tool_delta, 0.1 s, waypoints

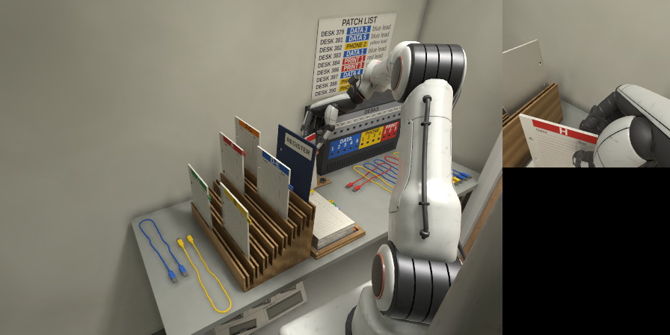R 204 469 903, -31 85 -41, -69 10 72, 12, tips 21 49 177, 33 82 178, 9 82 178, -14 59 83, -31 58 75. Base. Camera 705, -1 53 85, 100 1 0

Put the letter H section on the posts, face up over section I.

R486500520502544501501t501500500i501500500m500501500r500498509l501498508 B500500500
